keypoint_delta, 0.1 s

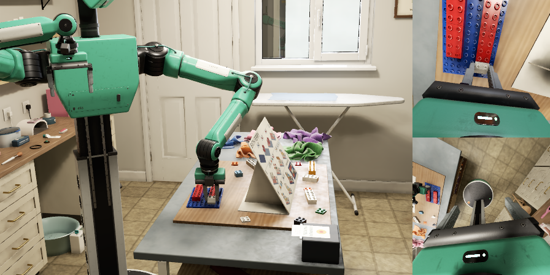R -444 257 1521, 0 100 0, -92 0 -39, 110. L -3 719 1703, 3 98 19, 99 -1 -13, 31. Base. Camera 1604, -1 27 96, 100 3 0

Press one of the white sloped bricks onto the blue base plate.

R499500501501500499501500499 L501503500490500502509500499 B500500500
